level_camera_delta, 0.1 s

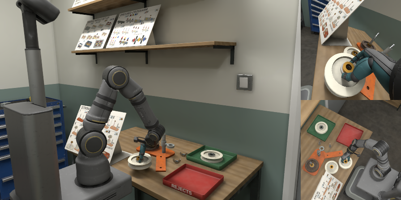R -65 501 1105, -35 94 0, -7 -2 100, 20, tips 13 15 104, 12 59 105, 5 38 53. Base. Camera 574, 0 18 98, 100 2 0

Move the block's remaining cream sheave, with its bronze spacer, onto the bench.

R499533491500496500484t502519496i503480494m500500500 B500500500
